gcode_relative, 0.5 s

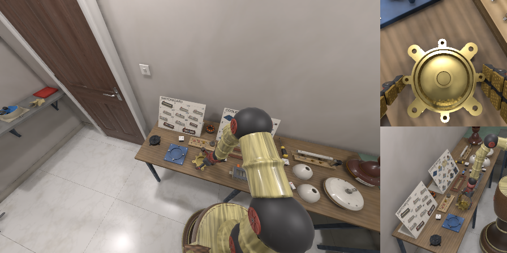R 487 136 17, 24 32 -92, 80 -61 0, 124. Base. Camera 54 198 958, 64 4 -77, 7 -100 0

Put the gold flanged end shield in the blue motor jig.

G91 G1 X0.8 Y-0.4 Z14.2 A-0.1 B0.1 C0.0 S114.6
